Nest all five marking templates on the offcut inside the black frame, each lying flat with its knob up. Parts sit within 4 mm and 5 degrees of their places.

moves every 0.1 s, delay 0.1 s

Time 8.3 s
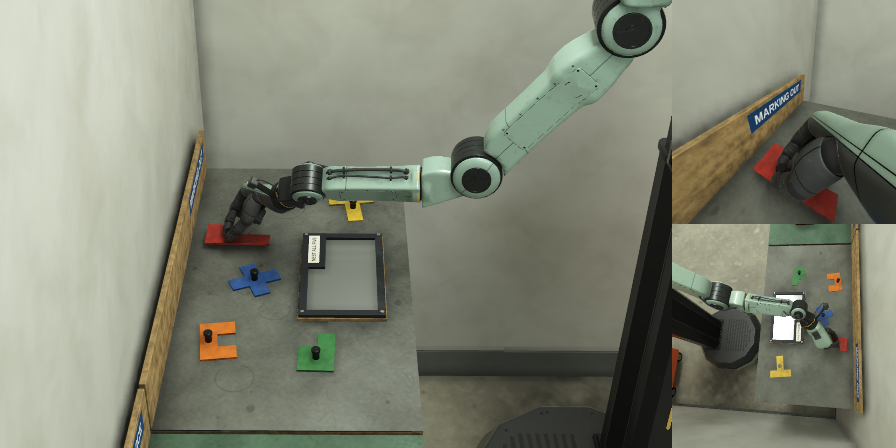C535 R443829714442580486478501597003t520541649i522573650m508554576r486551568e571770684

R500503500t502508498i500492498
R500504501
R500504500
R500502500
Rt501504499i501496499
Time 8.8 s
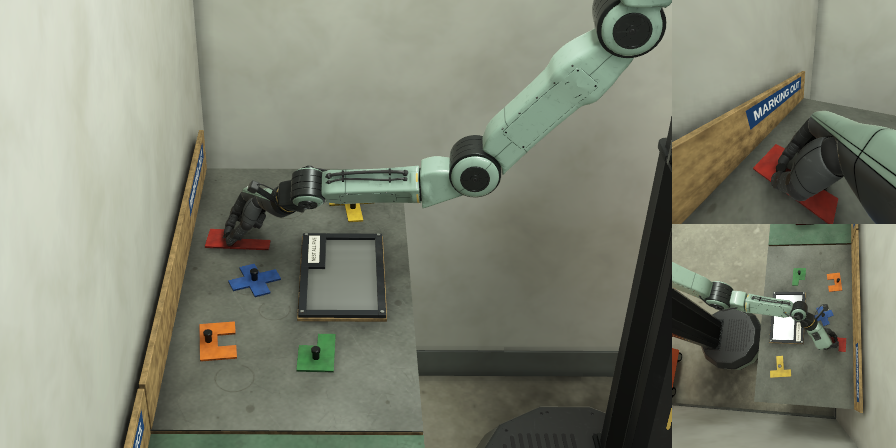C535 R443832714442580486478501597004t520541649i521573650m508554576r486551568e570769684

Rt499500500i500501500
R500499500t500499500
Ri500501500
R500499500t501499500
R501498500t500498500i499501500
R501496500t500495500i499504500m500500501r500499501
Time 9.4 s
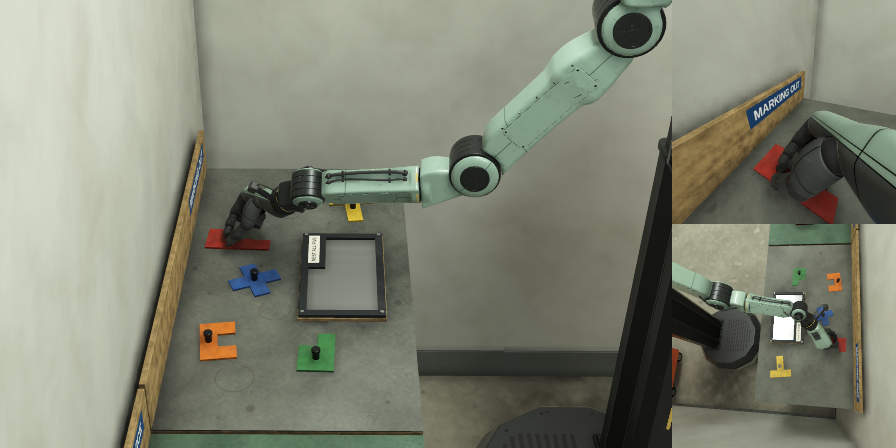C535 R443832714442580486478501597006t520539649i521575650m508554576r486551568e570769684

R500493500m500498505r500498506
R500490500m500499504r500497508
R500488500m500499508r500498508
R500490500r500499506
Rm500500504
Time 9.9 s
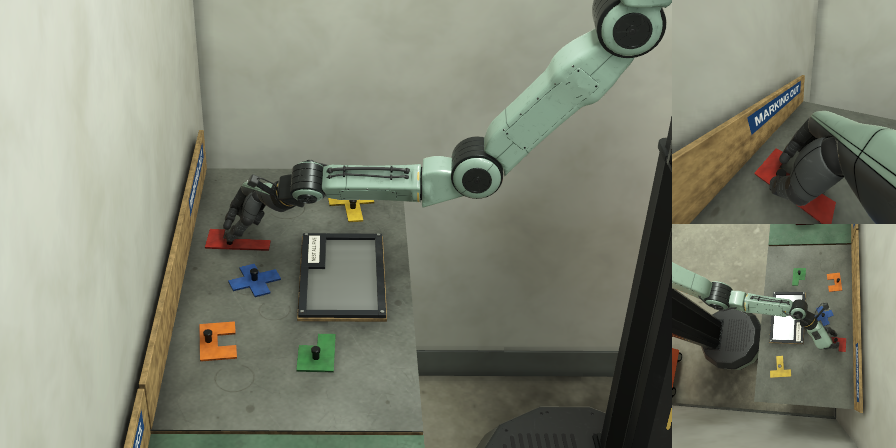C535 R443827714442580486478501597012t520534649i520579650m508552581r487548575e571770684

Rm500500503r500500502
hold
Rt500501500i500499500m499500503
R500499500500499500500t500498500i500502500m499500503
R500497500500497500500
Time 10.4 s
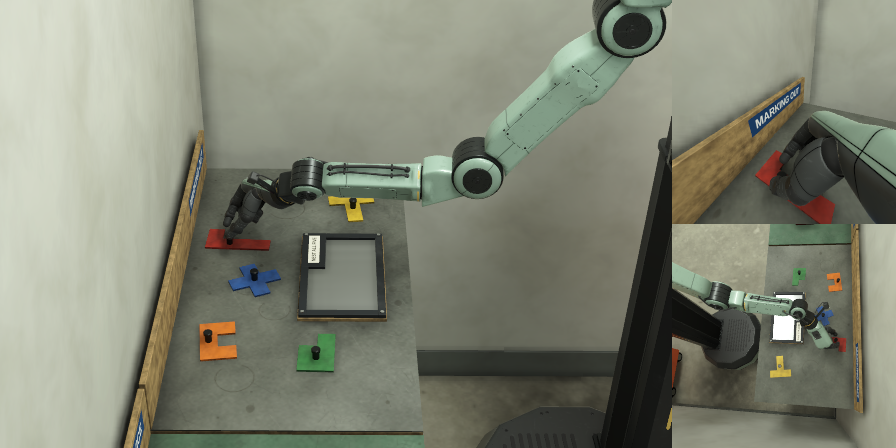C535 R443826714442580486478501597012t520534649i520579650m508552587r487548579e571770684

R500497501500493500500
R500498502500490500500
R500499503500487501500
R499499502500484501500
R499500503500482501500
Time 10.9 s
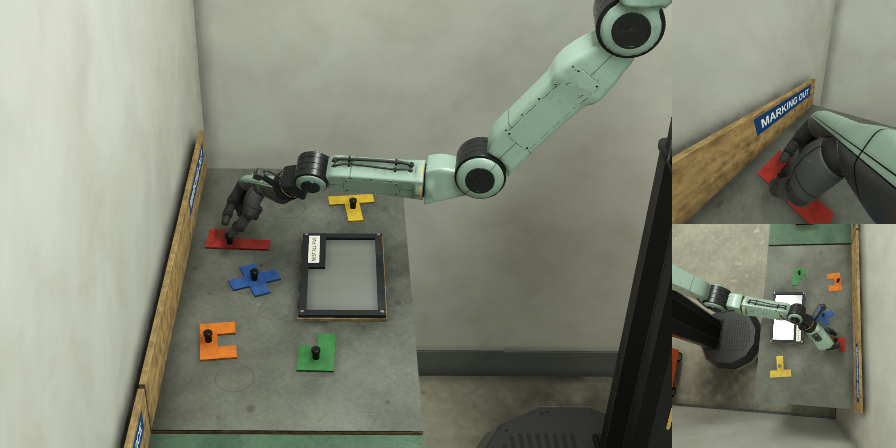C535 R443825714445580477463501593015t520532649i520581650m508552590r487548579e574772687

R499500503499482501500
R499500503499482501500
R498499502500482501500
R498499502500484501500
R499500502500486500500
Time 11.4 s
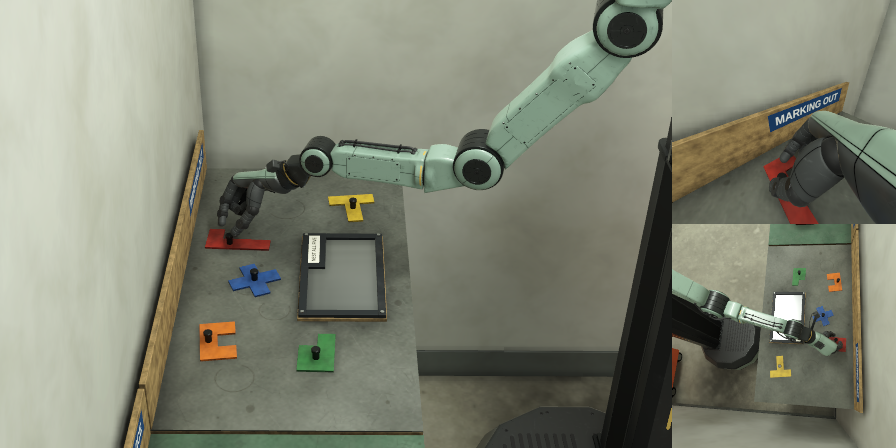C535 R443825715453579461437501578015t520532649i520581650m508552590r487548579e573771694

R500500502500489500500
R499500501499491500500
R500501500499493500500
R500500501500495501500
hold
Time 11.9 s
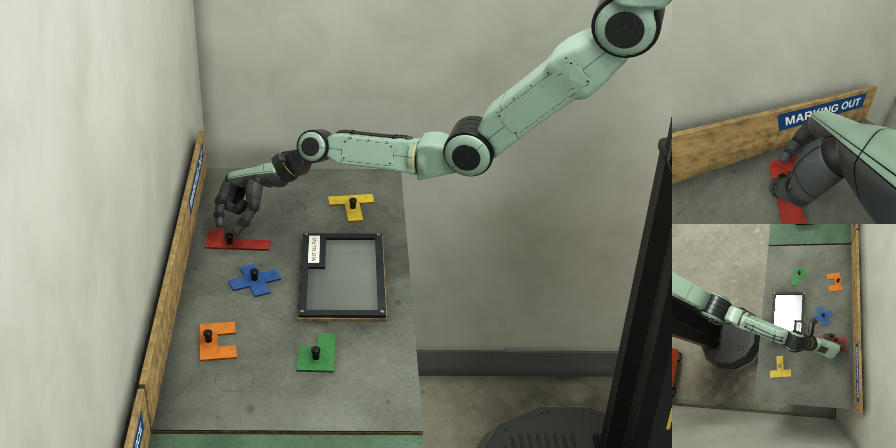C535 R442825715463579451420500561015t520532649i520581650m508552590r487548579e569766700

R500501500500499500500
hold
hold
R499501500
R500505500
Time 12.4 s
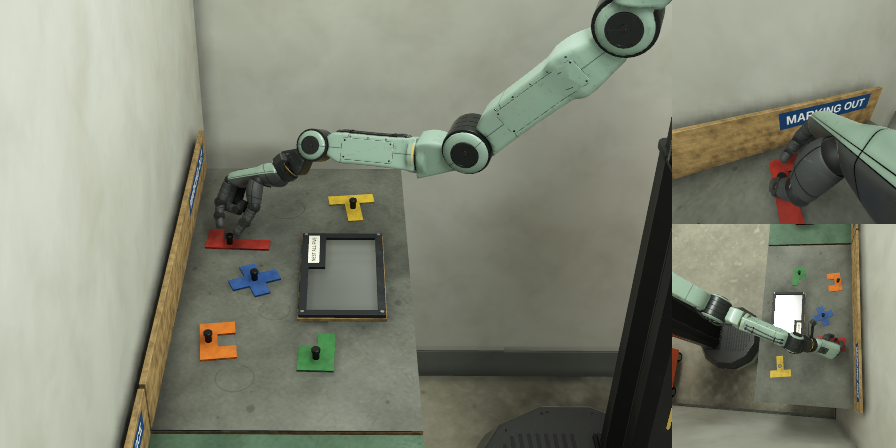C535 R443826715464579450419500558015t520532649i520581650m508552590r487548579e569766700

R500509500
R500510500
R500510500t500503500i500497500
R500509500t500506500i501494500
R500506500t500506500i501493500
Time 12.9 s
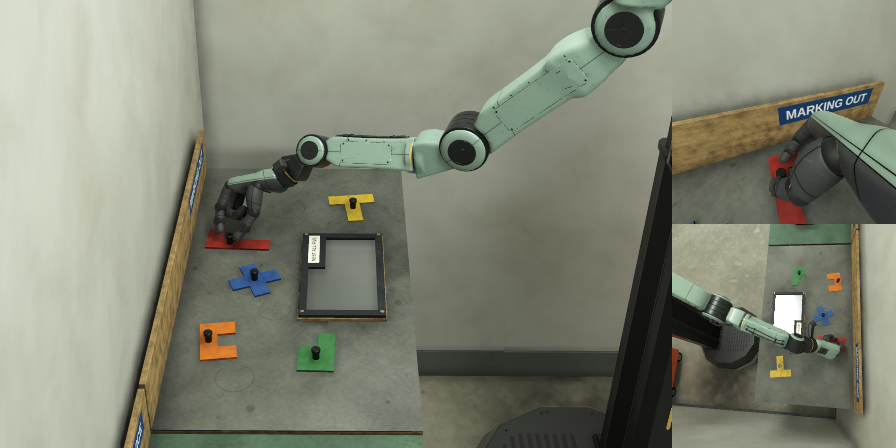C535 R442830715464579450419500558014t520533649i520580650m508552590r487548579e567764701

R500503500t500505500i501493500
Rt500505500i500494500
Rt499502500i500494500
Rt500503499i500496499
Rt501507497i501493497m500500497r500501498
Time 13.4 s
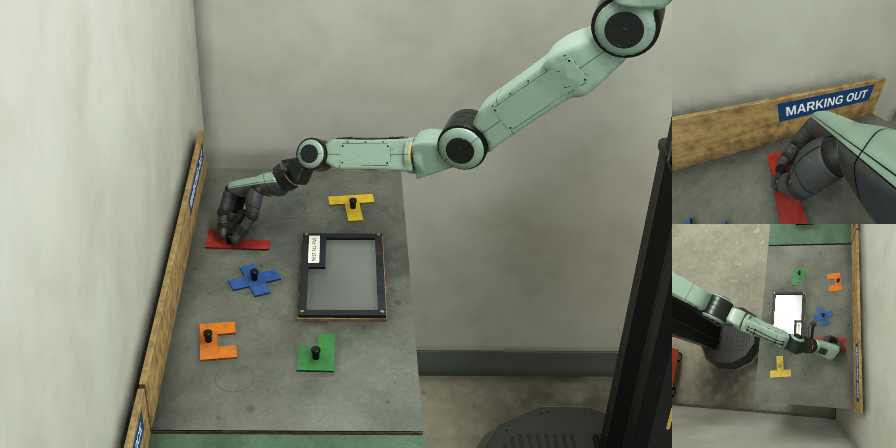C535 R442832715464579450419500559004t519538649i521572651m508552590r487548579e567764701

Rt501511496i502491496m501500496r500500496
hold
R500499500i502490497m500500496r500500497
R500497500t501510498i501490497m500500496r500500497
R500494500t501509498m500500496r500500497
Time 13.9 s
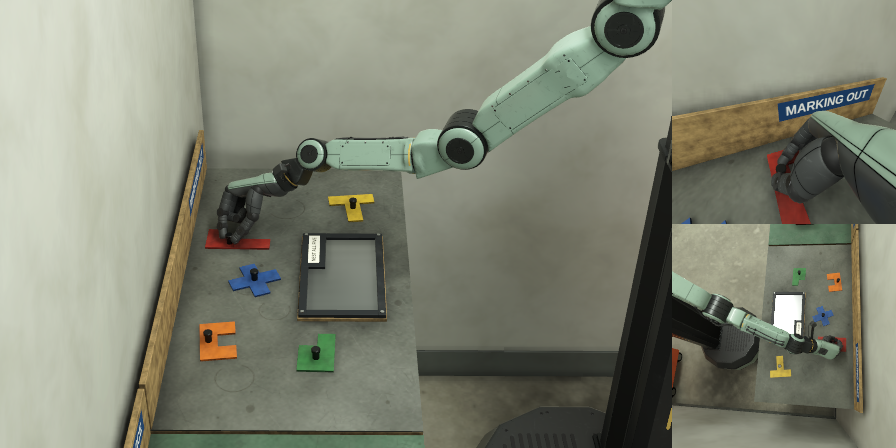C535 R442832715464579450419500559003t519540648i522571650m508552585r487548575e567764701

R500490500m500500496r500501497
R501487500m500500496r500501497
R501487500
R500489500m500500497r500501497
R500492500
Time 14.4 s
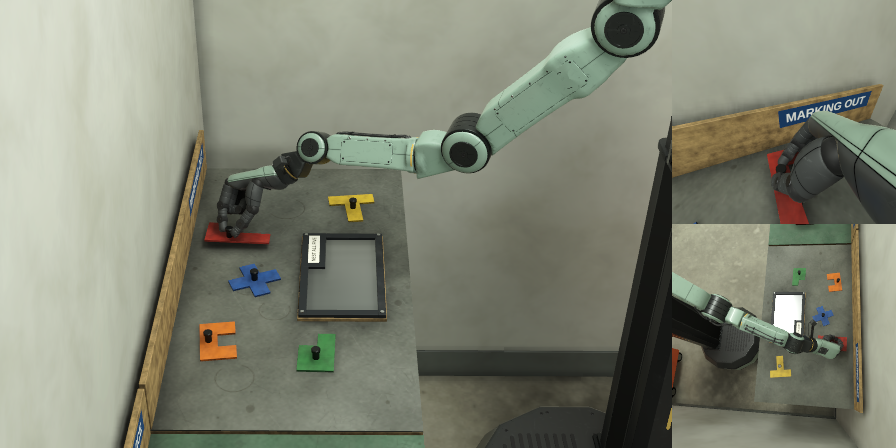C535 R443828715464579450419500559003t519539649i521571650m508552579r486549571e569766700

R500495500m500501498r500501498
hold
Rm500501499r500501499
hold
hold
R500493499500501500500
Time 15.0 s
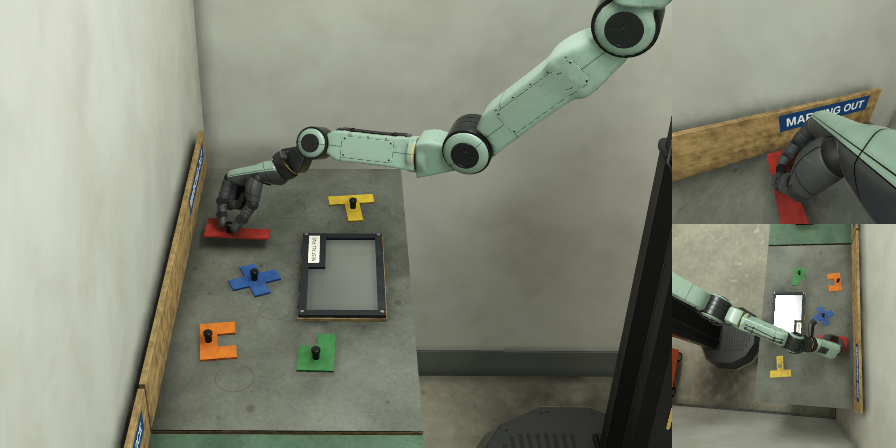C535 R442825715464579450419500559004t519539649i521571650m508554576r486551567e569766700

R502486498500502500500
R506482495500505500500
R511481491500508500500
R516485486500512500500
R519491483500516499500
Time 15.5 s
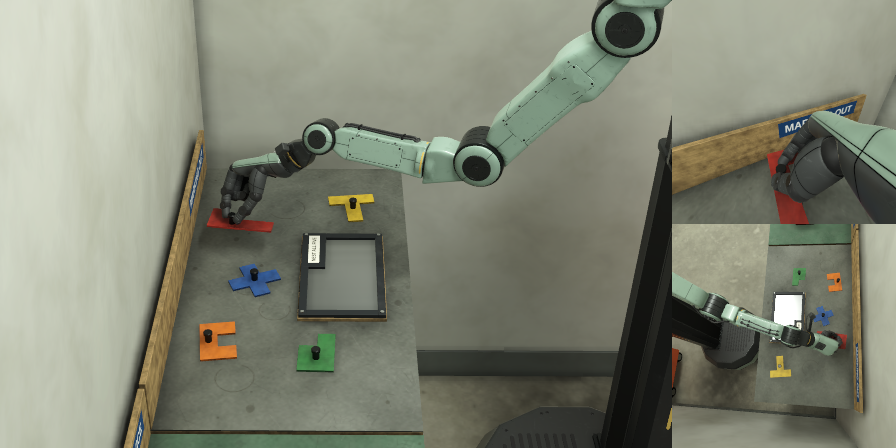C535 R446816713459579454425500566004t519539649i521571650m508554576r486551567e575771696

R520497482500517499500
R520499482500517500500
R520501482500518500500
R520501481500518499500
R520500481500518499500
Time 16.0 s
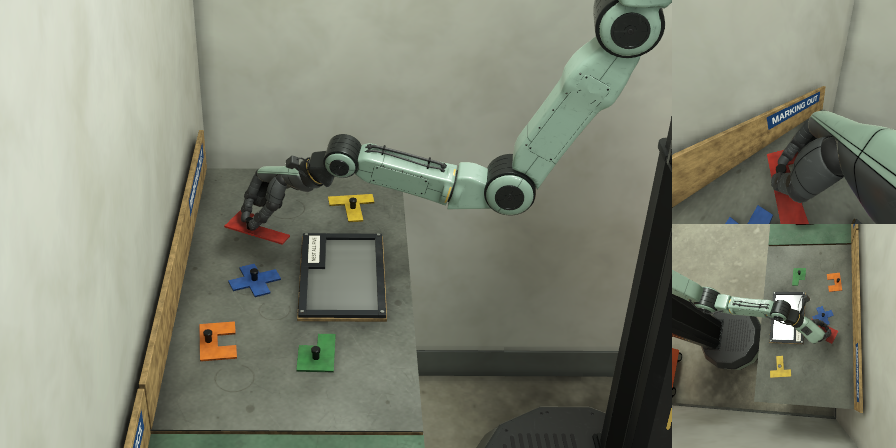C535 R456815704447579470451501587004t519539649i521571650m508554576r486551567e588781685

R520500481501518499500
R520501481501517499500
R520501481500517499500
R520501481500518499500
R519501481500518499500
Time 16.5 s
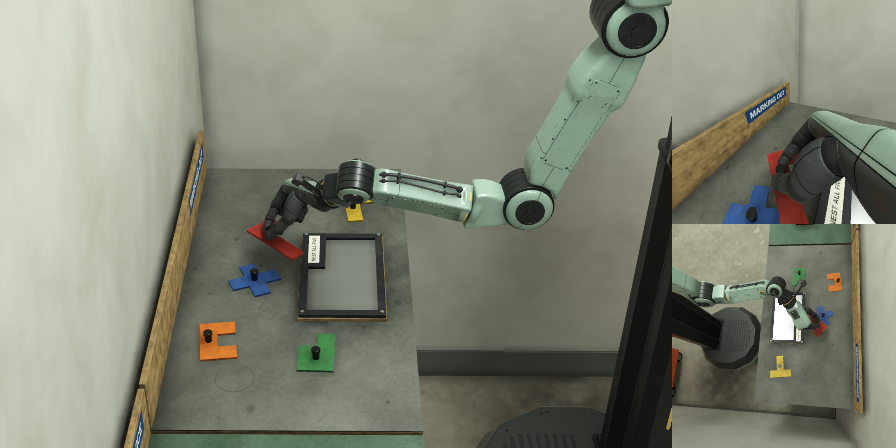C535 R467815696441580487480500598004t519539649i521571650m508554576r486551567e595784677

R519501481500518499500
R519501481500518498500
R518501481500517498500
R518501481499517499500
R519501481499518499500
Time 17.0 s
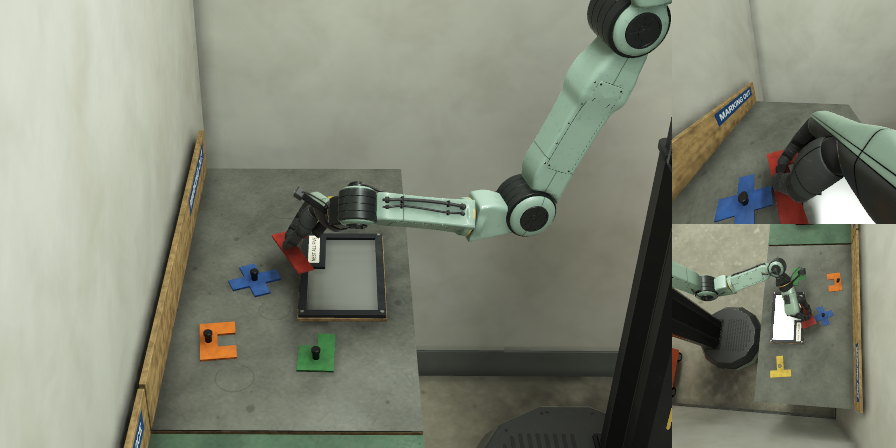C535 R478815686441580510517500599004t519539649i521571650m508554576r486551567e594783669

R518501481500518498500
R517502482500517498500
R516504483499516498500
R515509485499514498500
R513514487500512499500
